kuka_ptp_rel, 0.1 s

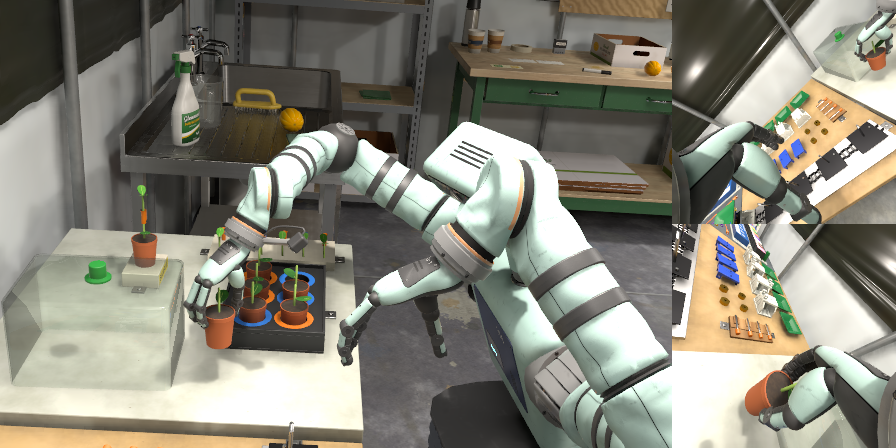R joints 129 61 -85 102 110 -71 61, 595 -46 113, 1 0 -100, 84 54 0, 40, tips 13 11 105, 18 65 105, 4 63 105. L joints 158 106 -79 119 154 -128 94, 410 305 277, 0 0 -100, -100 0 0, 81, tips 13 10 103, 18 -89 104, 3 -90 105. Torso joints 87. Base. Camera 584 955 704, -14 -91 -40, -99 13 7

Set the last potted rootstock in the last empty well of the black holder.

R: PTP_REL {A1 0.82, A2 3.07, A3 0.99, A4 1.38, A5 2.77, A6 -1.55, A7 -1.67}
R: GRIP(25.4)
